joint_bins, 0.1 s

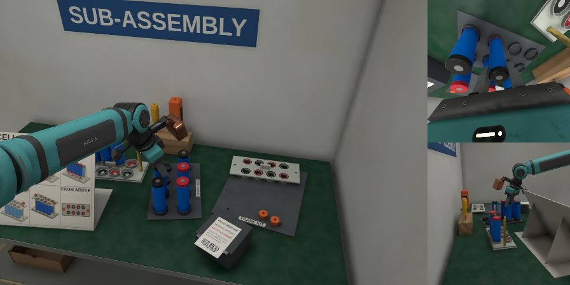R joints 4 -7 112 -11 59 35, 633 -78 923, 27 -18 -95, 58 82 1, 37. Camera -72 -461 1587, 78 23 -58, 30 -95 2

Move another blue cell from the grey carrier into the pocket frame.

124 128 121 127 136 133 3
